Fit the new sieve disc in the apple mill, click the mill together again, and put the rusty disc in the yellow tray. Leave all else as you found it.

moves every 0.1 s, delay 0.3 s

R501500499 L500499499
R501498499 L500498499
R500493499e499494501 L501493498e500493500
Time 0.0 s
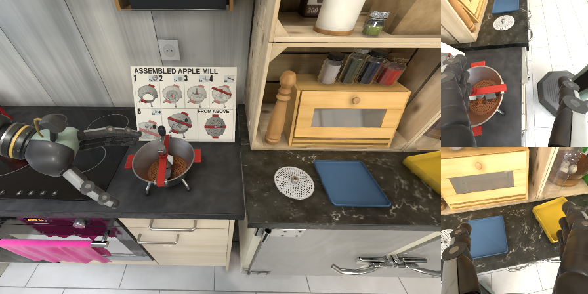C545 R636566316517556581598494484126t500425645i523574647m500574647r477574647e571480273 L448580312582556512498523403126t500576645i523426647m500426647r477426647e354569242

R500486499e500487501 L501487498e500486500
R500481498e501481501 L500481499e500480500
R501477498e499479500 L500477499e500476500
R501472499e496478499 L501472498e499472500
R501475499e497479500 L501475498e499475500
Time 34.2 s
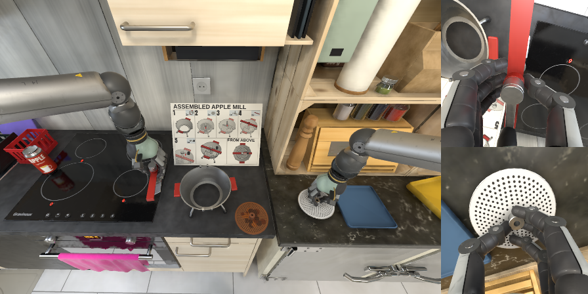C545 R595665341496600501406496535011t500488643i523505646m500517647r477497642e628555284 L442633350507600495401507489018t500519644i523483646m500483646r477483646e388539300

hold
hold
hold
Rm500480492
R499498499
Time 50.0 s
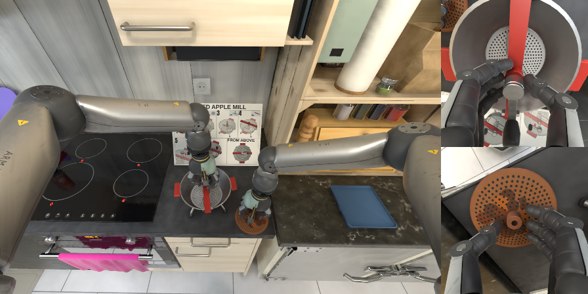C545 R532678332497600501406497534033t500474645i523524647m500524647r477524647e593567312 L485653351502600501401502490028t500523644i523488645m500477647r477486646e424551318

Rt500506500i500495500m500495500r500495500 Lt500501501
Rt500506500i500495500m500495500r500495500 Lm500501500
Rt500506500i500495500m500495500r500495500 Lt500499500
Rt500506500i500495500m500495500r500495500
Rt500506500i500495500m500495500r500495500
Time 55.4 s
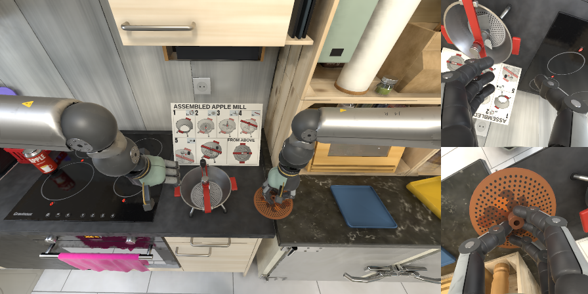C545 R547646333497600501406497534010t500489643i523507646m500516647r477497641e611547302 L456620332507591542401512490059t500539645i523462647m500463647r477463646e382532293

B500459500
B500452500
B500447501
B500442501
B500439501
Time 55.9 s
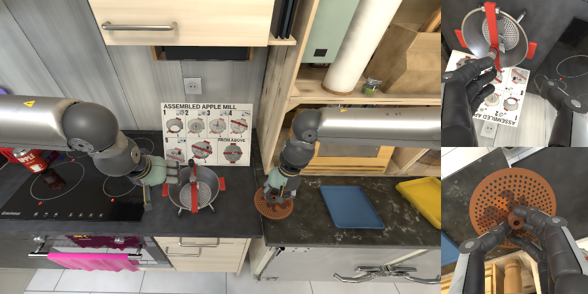C545 R548646332497600501406497534010t500488643i523507646m500516647r477497641e612547302 L456620332507591542401512490059t500539645i523462647m500463647r477463646e383532293

B500435501
B500434501
B501432501
B501433501
B500435501
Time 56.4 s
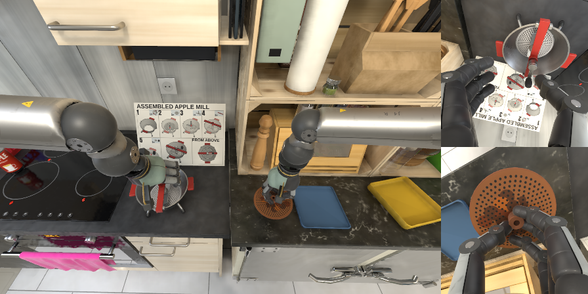C545 R547646333497600501406497534010t500488644i523507646m500516647r477497641e610547302 L456620332507591542401512490059t500539645i523462647m500463647r477463646e382532293

B500437501
B500442501
B500446501
B500452501
B500459500
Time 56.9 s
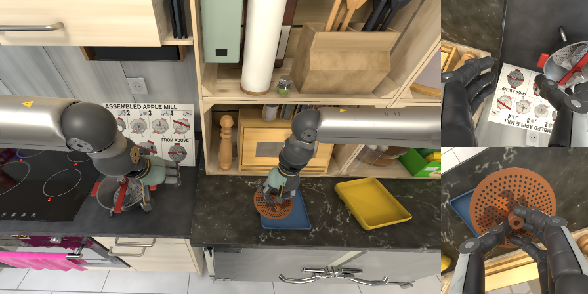C545 R547647332497600501406496534010t500488644i523507646m500516647r477497641e609547302 L455620332507591542401512490059t500539645i523462647m500463647r477463646e381532293

Rm500480491 B500467500
B500475500
B500483500
B500491500
hold
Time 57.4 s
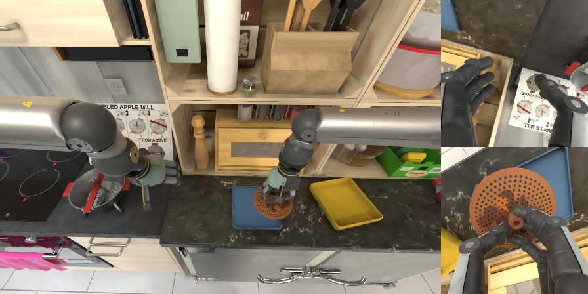C545 R546647333497600501406496534010t500488644i523507646m500516647r477497641e609547302 L455620332506591542401512490059t500539645i523462647m500463647r477463646e380532293

hold
hold
hold
hold
R503499499
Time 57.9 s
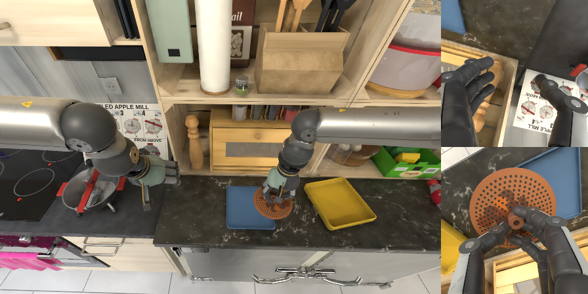C545 R547646333497600501406497534010t500488644i523507646m500516647r477497641e610547302 L455620332507591542401512490059t500539645i523462647m500463647r477463646e381532293

R510500500
R521500502500500501500
R534501504
R544502506501500501500
R549502506501500502500
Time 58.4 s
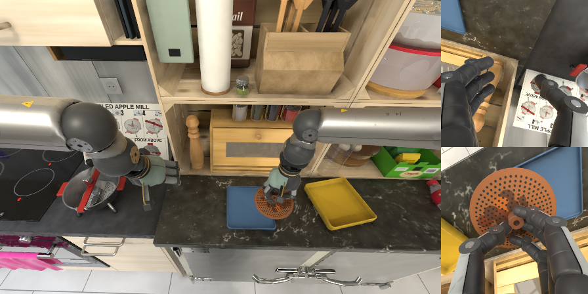C545 R549647333497600501406497534010t500488644i523507646m500516647r477497641e611548301 L456620332507591542401512490059t500539645i523462647m500463647r477463646e381532293

R551502507e524501474
R552503507500501501500e520500476
R551503507501501501500e516502478
R550503507501500501500
R551501508501500501500
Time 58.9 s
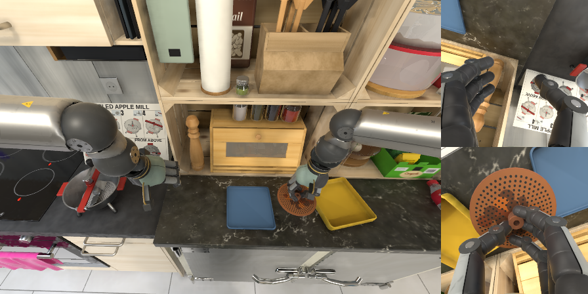C545 R572648336494600502406494534010t500488644i523507646m500516647r477497641e625549288 L455620332507591542401512490059t500539645i523462647m500463647r477463646e381532293

R550502506500500501500
R550503506500500501500
R548507506500501501500
R543512506501501501500e499502500
R529524504e497505506
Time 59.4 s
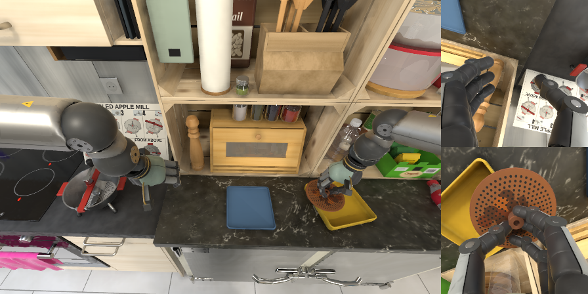C545 R600650341491600502407491535010t500488644i523507646m500516647r477497641e633551276 L455620332507591542401512490059t500539645i523462647m500463647r477463646e381532293

R515532502e495513509
R505534500500500500500t500516492m500479490e493516511
R500529499e494513511
R498520499
R499513498t500513495i500492497m500484493
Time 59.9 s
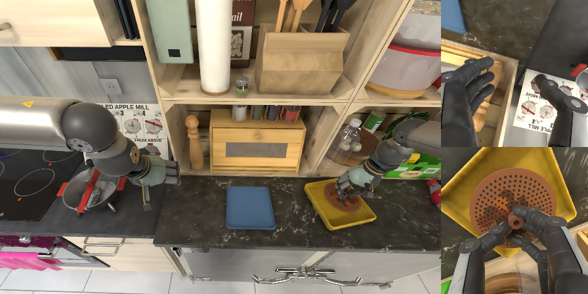C545 R619661343489599503407489535010t500488644i523507646m500516647r477497641e633555276 L455620332507591542401512490059t500539645i523462647m500463647r477463646e381532293

Rt500504498i500497499m500494498
R499500498t500499500i500501500m500500501
Rm500501500r500501500
Rt500499500i500501500r500502500
Rt500499500i500501500m500500499
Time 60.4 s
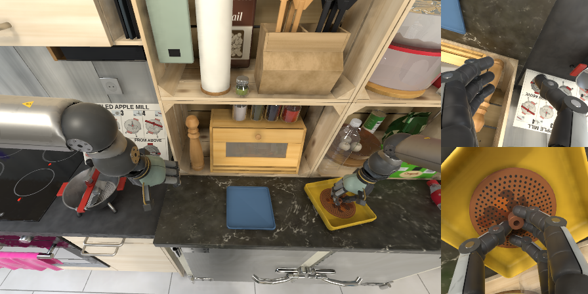C545 R620671344489599503407489535011t500488644i523507646m500516647r477497641e632559279 L455620332507591542401512490059t500539645i523462647m500463647r477463646e381532293

Rt500497500i500503500m500502499r500504500
Rt500491501i500510500m500506500r500512503
Rt500485501i500514499m500510499r500521504
Rt500482501i500517499m500508499r500519504
Rt500482502i500511501m500503500r500515503
Rt500484501i500504501m500499500r500509501
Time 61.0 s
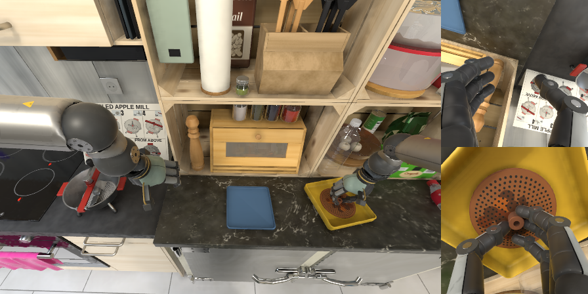C545 R620672344489599503407489535019t500485643i523513646m500521647r477504643e632559279 L455620332507591542401512490059t500539645i523462647m500463647r477463646e381532293

R500501498t500487502m500497501r500505501
Rt500489502m500497500
hold
Rt500493502
Rt500494502
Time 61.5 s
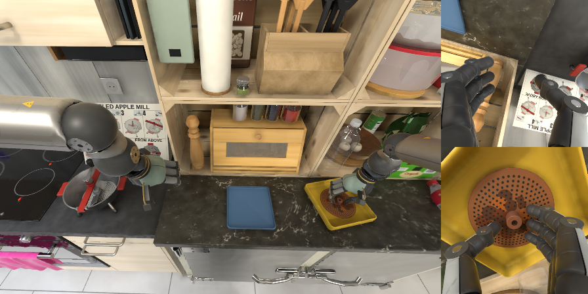C545 R620671344489599503407489535037t500470644i523524646m500525647r477523646e632559279 L456620332507591542401512490059t500539645i523462647m500463647r477463646e381532293

Rt500495502
R501496497t500497502
R501488497t500494501i500501500m500501500r500502500
R499474498501500500500t500504500
R498462498503500498500t500504499i500504500m500504500r500505500
R497459495506500494500i500505500m500505500r500505500
R496461494509501491500t500503499i500503500m500503500r500503500
R496466493511501489500t500498500i500505500m500505500r500505500
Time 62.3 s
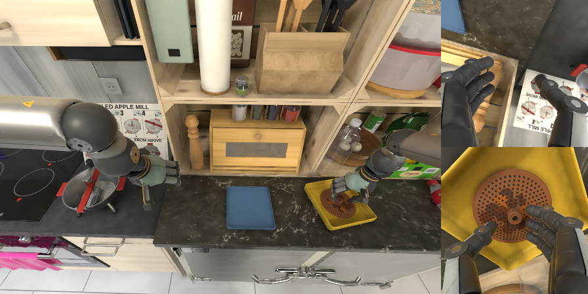C545 R619666343490599503407489535042t500465646i523524646m500524647r477524646e633557276 L455620332507591542401512490059t500539645i523462647m500463647r477463646e381532293

R496471493511501489500t500499500i500501500m500501500r500501500
R496474494511501490500t500496500i500504500m500504500r500504500
R496477495510501490500t500499500i500501500m500501500r500501500
R497482496508500492500t500496500i500504500m500504500r500504500
R497487497506500495500t500494500i500507500m500507500r500507500
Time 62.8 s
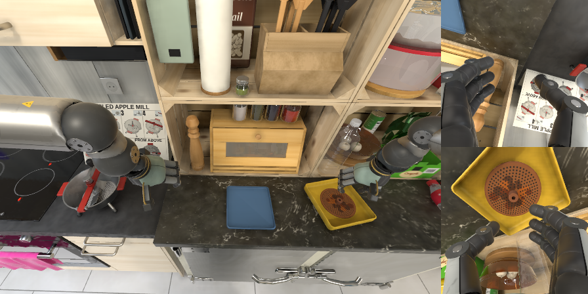C545 R619646341506598520406498535044t500468645i523530647m500530647r477530647e640553262 L455620332507591542401512490059t500539645i523462647m500463647r477463646e381532293

R498493497t500493500
R499497498501500499500t500495500
hold
hold
hold
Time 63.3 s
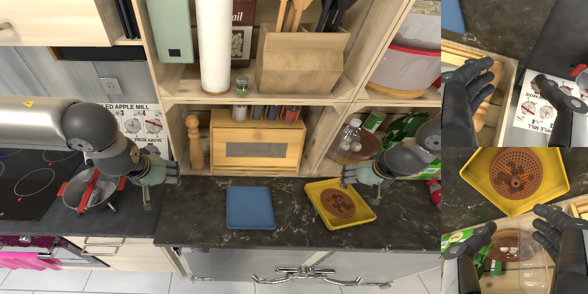C545 R618638340517593533407505536055t500463645i523536647m500536647r477536647e642553256 L455620332507591542401512490059t500539645i523462647m500463647r477463646e381532293

hold
hold
R498499498
hold
hold
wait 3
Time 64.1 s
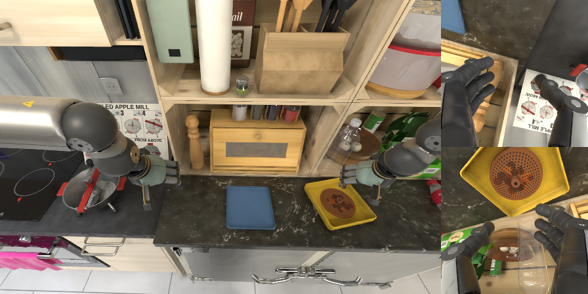C545 R617638340518593533407505536059t500461645i523538647m500538647r477537647e642553256 L455620332507591542401512490059t500539645i523462647m500463647r477463646e381532293

hold
hold
hold
hold
hold
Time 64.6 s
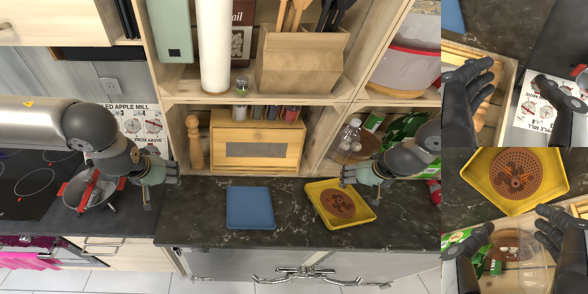C545 R617638340518593533407505536059t500461645i523538647m500538647r477537647e642553256 L455620332507591542401512490059t500539645i523462647m500463647r477463646e381532293

hold
hold
hold
hold
hold
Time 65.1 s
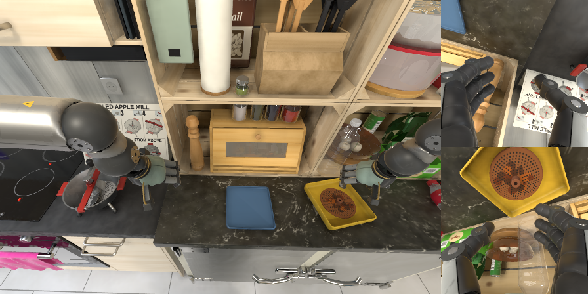C545 R617638340518593533407505536059t500461645i523538647m500538647r477537647e642553256 L455620332507591542401512490059t500539645i523462647m500463647r477463646e381532293

done
